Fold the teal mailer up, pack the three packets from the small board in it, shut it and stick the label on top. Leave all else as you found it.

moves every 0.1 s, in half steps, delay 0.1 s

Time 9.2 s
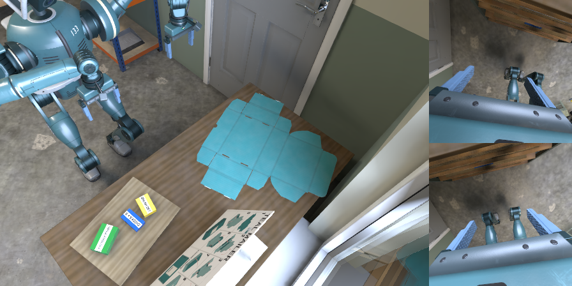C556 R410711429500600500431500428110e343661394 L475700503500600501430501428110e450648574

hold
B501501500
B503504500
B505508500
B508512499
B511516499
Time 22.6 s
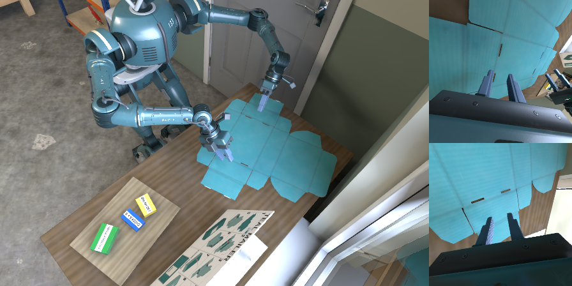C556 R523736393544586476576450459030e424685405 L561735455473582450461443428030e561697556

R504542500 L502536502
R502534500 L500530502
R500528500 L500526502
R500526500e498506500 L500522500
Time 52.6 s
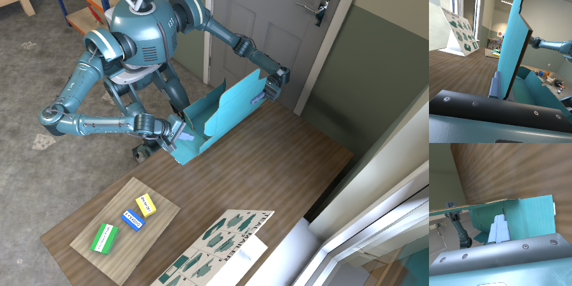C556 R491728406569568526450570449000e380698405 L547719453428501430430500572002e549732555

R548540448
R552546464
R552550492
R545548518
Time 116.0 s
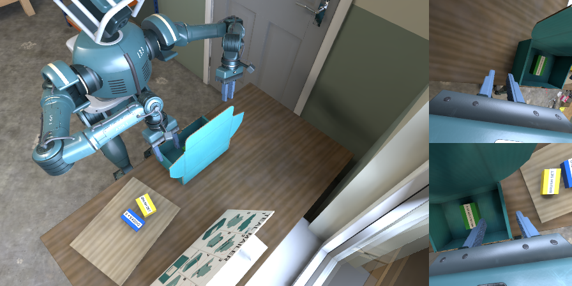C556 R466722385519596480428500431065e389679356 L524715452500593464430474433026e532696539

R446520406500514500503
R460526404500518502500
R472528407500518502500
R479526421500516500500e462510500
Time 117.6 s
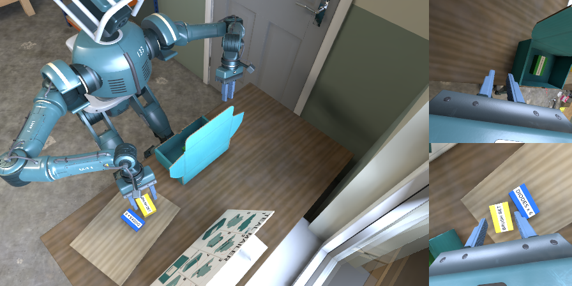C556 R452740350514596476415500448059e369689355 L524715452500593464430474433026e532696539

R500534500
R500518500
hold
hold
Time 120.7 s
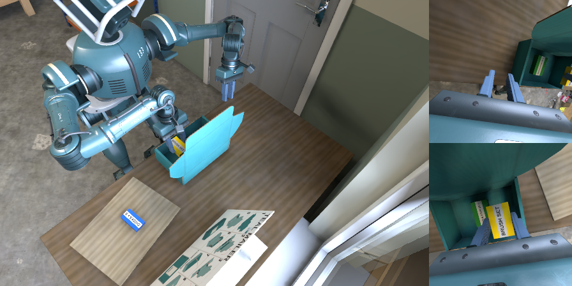C556 R482722400518596480428499431044e414677364 L524715451500593464430474433026e532696539

R575504567
R568504561e570492555
R558502554
R546500542
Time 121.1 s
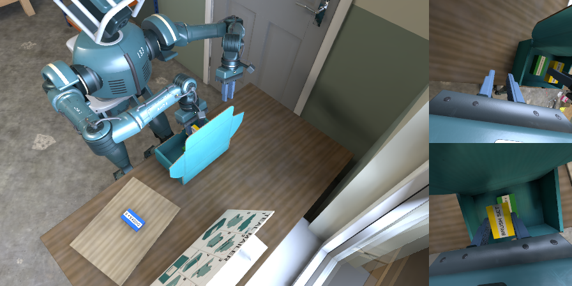C556 R497723414518596480428499431044e430676376 L524715452500593464430474433026e532696539

R535502531
R523502521
R515500515
R510500506
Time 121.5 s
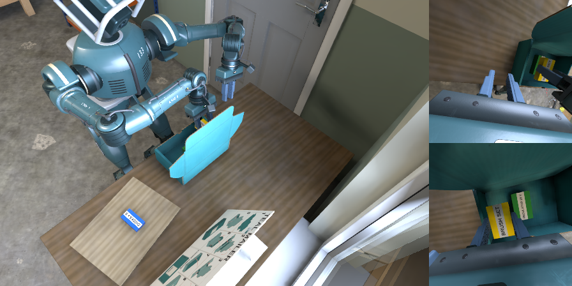C556 R503723419519596480428500431044e436676382 L524715451500593464430474433026e532696539

hold
hold
hold
R500518498
R502540496
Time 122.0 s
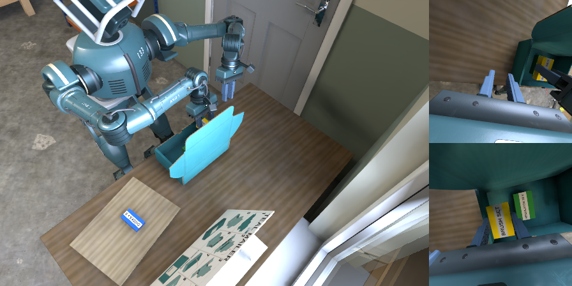C556 R504724419519596480428500431044e436677382 L524715452500593464430474433026e532696539

R504560494
R506570494
R504566494e500528496
R504556496
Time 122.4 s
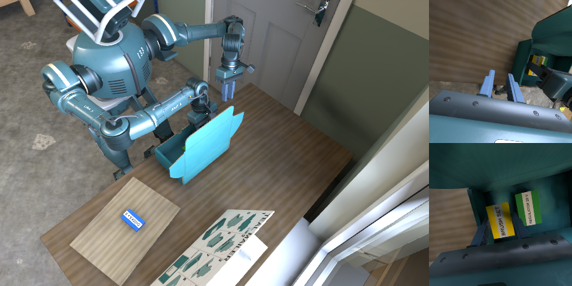C556 R505737418519596480428500431044e436684381 L524715452500593464430474433026e532696539

R502544498
R500534500
R500518500
R500506500500500500511
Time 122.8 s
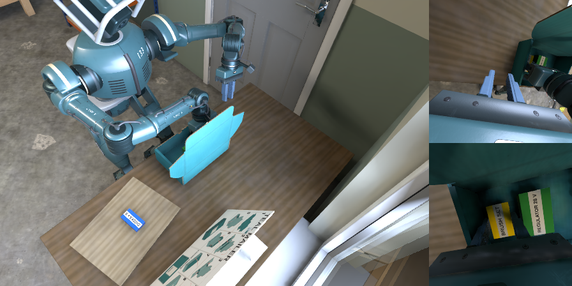C556 R505746418519596480428500431044e437688381 L524715452500593464430474433026e532696539

R500502500
hold
hold
hold
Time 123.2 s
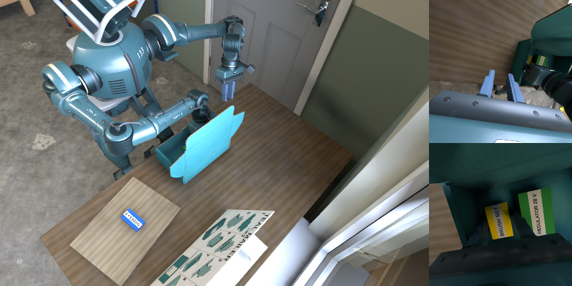C556 R505746418519596480428500431055e437688381 L524715451500593464430474433026e532696539

hold
R498482502
R498462502
R496444504
R494430506
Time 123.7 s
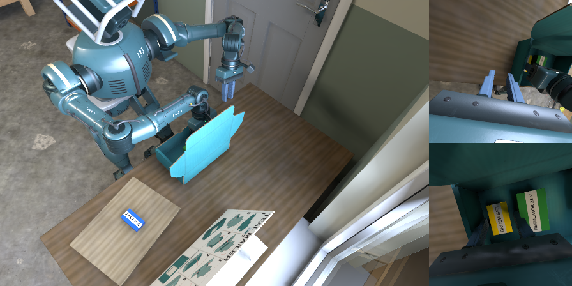C556 R504739419519596480428500431055e436684381 L524715451500593464430474433026e532696539

R488422502e490452498
R476422491e482454489
R455444466e459472464
R434474441
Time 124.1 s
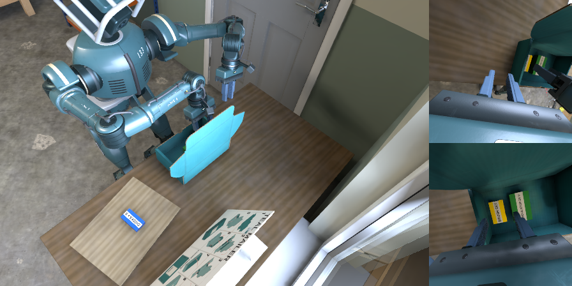C556 R499723416519596480428500431055e431676378 L524715452500593464430474433026e532696539

R423490429
R419496427
R419498425
R419500425e402504450
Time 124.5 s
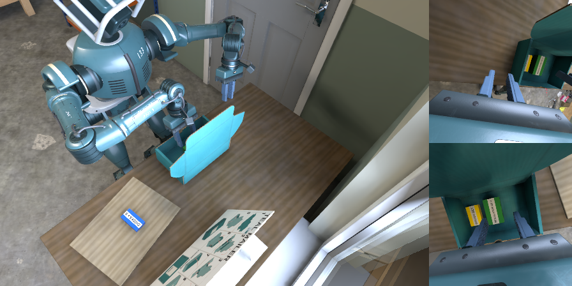C556 R481722400520596480428500431055e412677364 L524715452500593464430474433026e532696539

R419500425
R421500423
R427504419
R433508415500498502503
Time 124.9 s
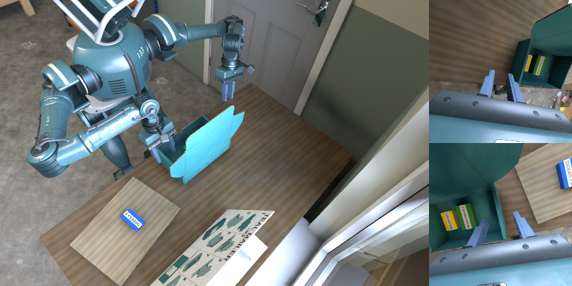C556 R464722383519596480428500431055e389680356 L524715451500593464430474433026e532696539

R442512410500496502500
R450516404500494500503e410514498
R456520402498492500500
R460522402498492500500
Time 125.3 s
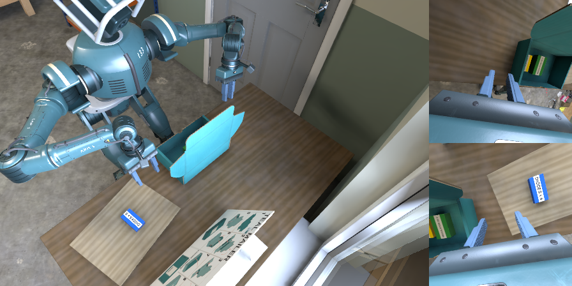C556 R452725362520596481431500427061e369684355 L524715451500593464430474433026e532696539

R464522406500492500500
R467518415500492500504
R473516431498494500500
R478512445498496500500
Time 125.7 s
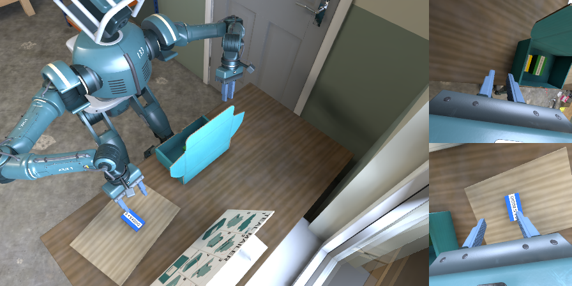C556 R445730344521596483436500423065e359687357 L524715451500593464430474433026e532696539

R486508461
R491504476500498500500
R496502488
hold
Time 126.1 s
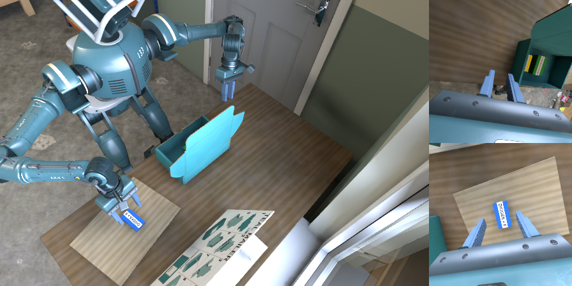C556 R442731338522596483437500422065e357688357 L524715452500593464430474433026e532696539

hold
hold
R500518500
R500536498
R500546498
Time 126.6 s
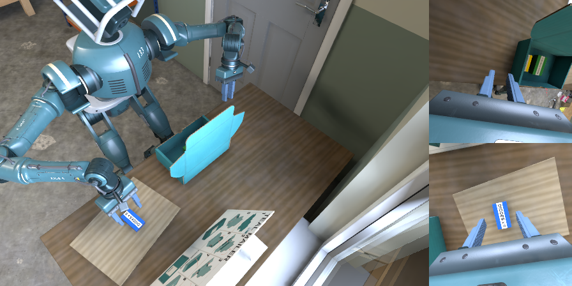C556 R443734338521596483437500422065e357689357 L524715452500593464430474433026e532696539

R502546498e498508498
R502542498e500504500
R500532500
R500518500
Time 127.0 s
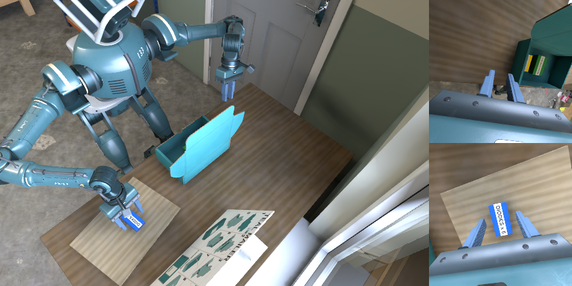C556 R443743337521596483437500422065e357691357 L524715451500593464430474433026e532696539

R500506500
hold
R500500500500498500488
hold
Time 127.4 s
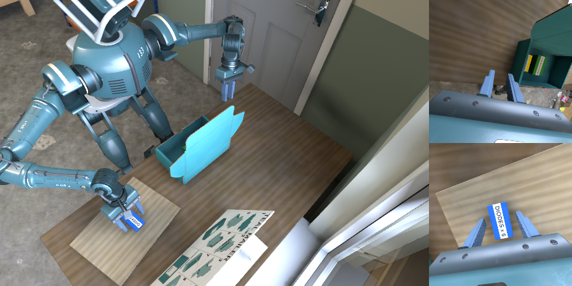C556 R443745337522596483437500422065e357691357 L524715451500593464430474433026e532696539

hold
hold
hold
hold
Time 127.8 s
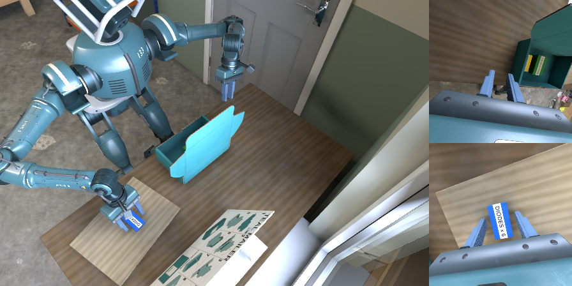C556 R443745337522596483438500422053e357691357 L524715452500593464430474433026e532696539

R500500500500500500487
hold
hold
hold
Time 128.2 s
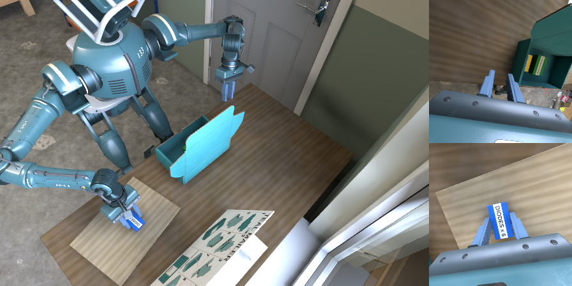C556 R443745337522596483437500422040e357691357 L524715452500593464430474433026e532696539

R500500500500500500488
hold
hold
hold
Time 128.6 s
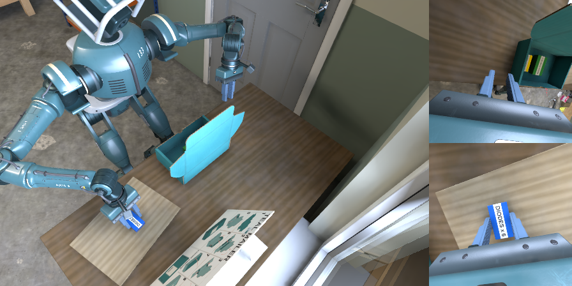C556 R443745337522596483437500422039e357691357 L524715452500593464430474433026e532696539

R500484500
R500466500
R500448502
R502434504
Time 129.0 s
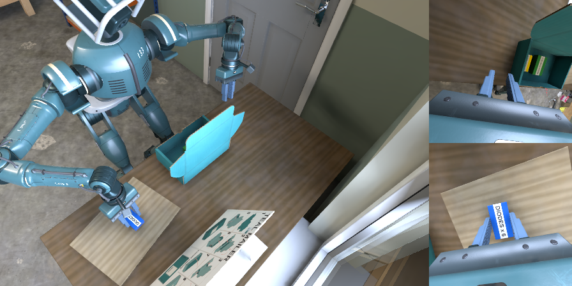C556 R443738337522596483437500422039e357690357 L524715451500593464430474433026e532696539

R507430518
R513434537500502500500
R524452561500506500500
R531472581500510502500
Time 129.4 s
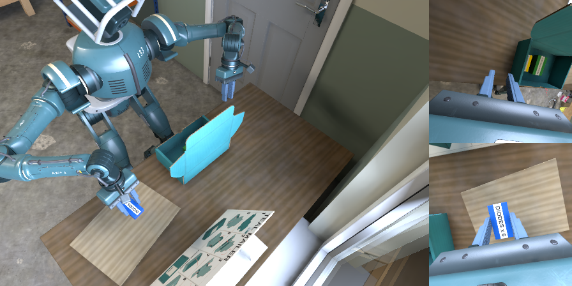C556 R446724345522596482436500423039e360686356 L524715452500593464430474433026e532696539

R534486591500510502500e544482492
R538492596500508500500e554478494
R540496598502508500500
R540498596502508500500
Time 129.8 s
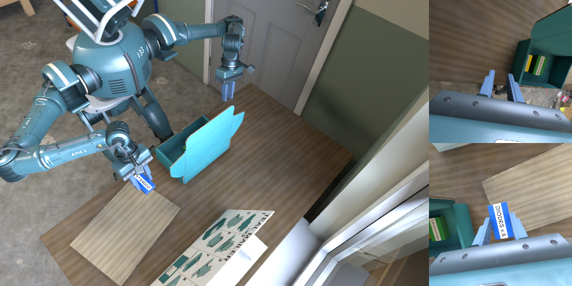C556 R454722366519596480430499428039e373682355 L524716452500593464430474433026e532696539

R548498592500506500500
R554500586500506500500
R563502577
R563504565e587488520
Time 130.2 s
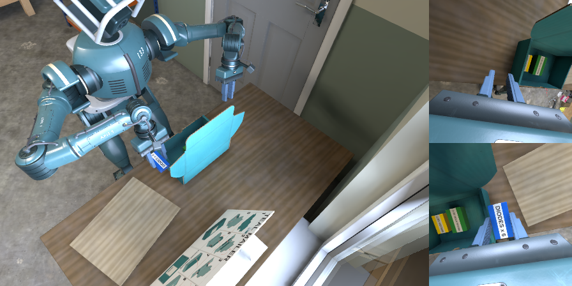C556 R466722385518596479427499431039e393679357 L524715451500593464430474433026e532696539

R558506552e573490521
R548504542e559494520
R535504529e541498516
R523502519e528500511
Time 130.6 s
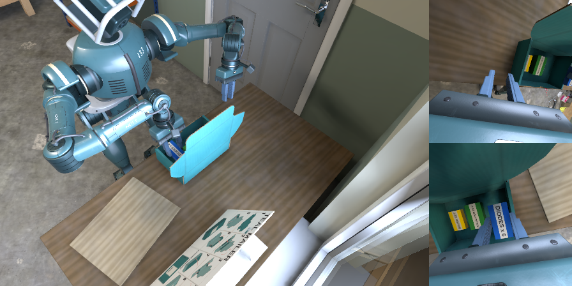C556 R477723394518596479427499431039e407678361 L524715452500593464430474433026e532696539

R512500508e512500504
Re500498500
hold
hold
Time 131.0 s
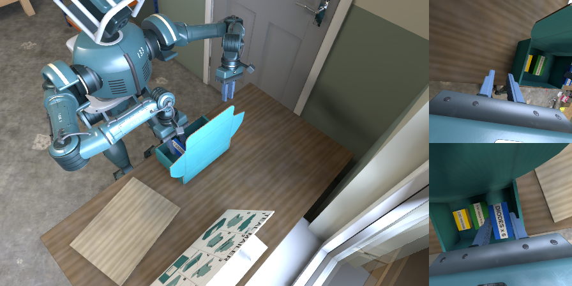C556 R478723395519596480427500431039e408677362 L524715452500593464430474433026e532696539

R502518500
R504542498
R506562496
R506570496
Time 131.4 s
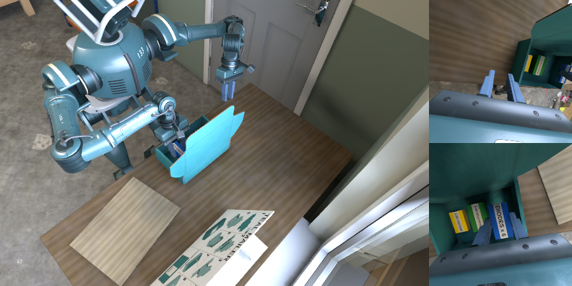C556 R479731395519596480427499431039e409682361 L524715452500593464430474433026e532696539

R506566498
R504556498
R502544498
R502534498500500500510
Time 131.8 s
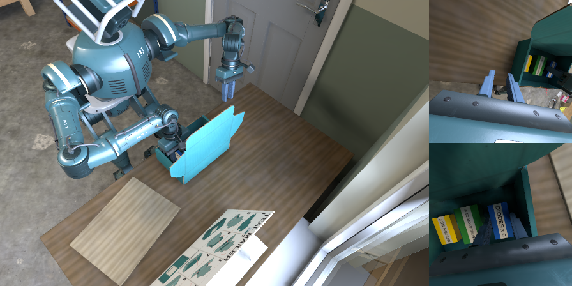C556 R480744394519596480428500431039e409689361 L524715451500593464430474433026e532696539

R500518500
R500506500500500500505
R500500500
hold
hold
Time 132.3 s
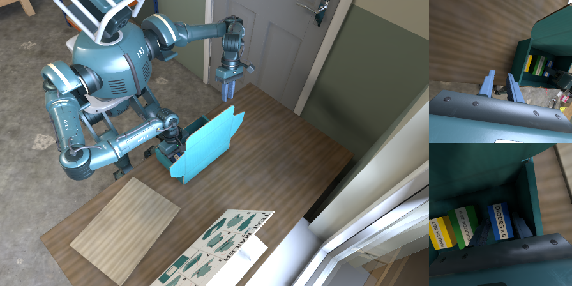C556 R480746394519596480428499431050e409690361 L524715451500593464430474433026e532696539

R498482502
R496462504e498474500
R496444504e494464498
R496430506e498460502
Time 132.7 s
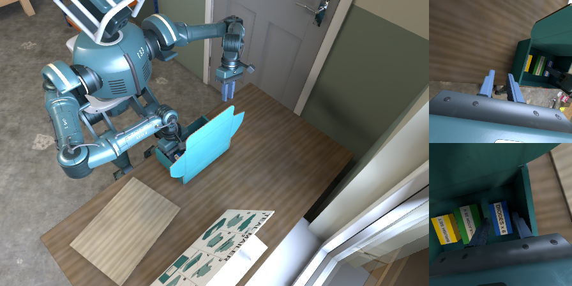C556 R479739395519596480428500431050e409685361 L524715451500593464430474433026e532696539

R496428506
R496434506
R496450504
R496466504
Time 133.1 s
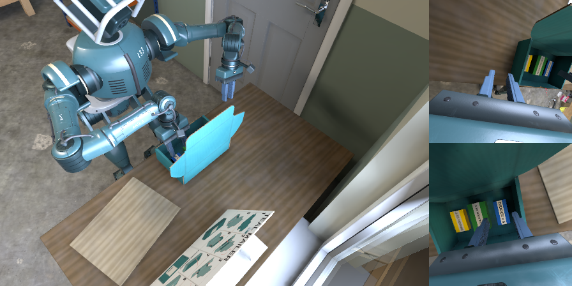C556 R478725396519596480428499431050e409678362 L524715452500593464430474433026e532696539

R498482502
hold
hold
hold
R500498500 L500496500
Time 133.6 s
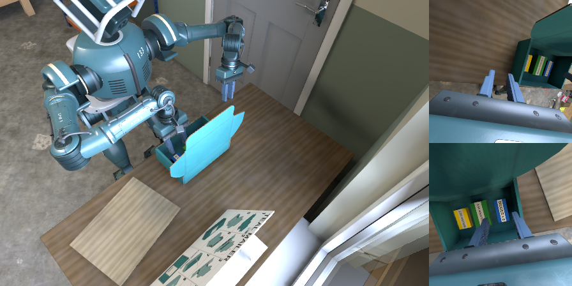C556 R478722396519596480428499431050e409677362 L524715451500593464430474433026e532696539

R500486500e498484500 L500486500e500482502
R500470500e498470500 L500470500e500468500
R500456500e500462500 L500456500e500462498
R500452500e500458500 L500452500e500460496
